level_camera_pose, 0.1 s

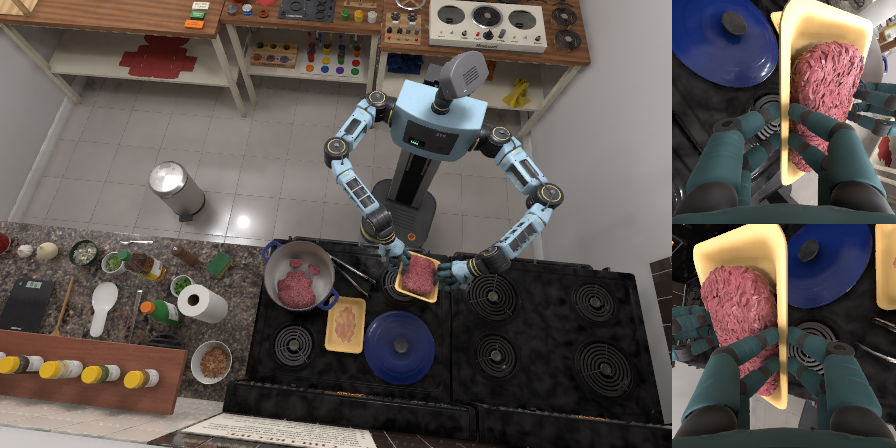R 226 1275 328, 40 72 -56, -86 51 3, 2, tips 19 -10 129, 19 8 130, -19 8 130, -19 -10 130. L 354 1274 280, -67 72 -16, -67 -50 54, 2, tips 19 10 130, 19 -8 130, -19 -8 130, -19 10 130. Base. Camera 1490, -1 93 37, 100 1 0
R556819332540572444414551503002t500500500i500500500m500500500r500500500 L588818320433572484433450554002t500500500i500500500m500500500r500500500 B500500500

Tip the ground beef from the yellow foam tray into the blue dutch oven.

R558819331540573444414550504000t500518491i500472482m500472482r500529482 L590819319433572484433449554000t500481490i500528482m500528482r500470482 B502499499
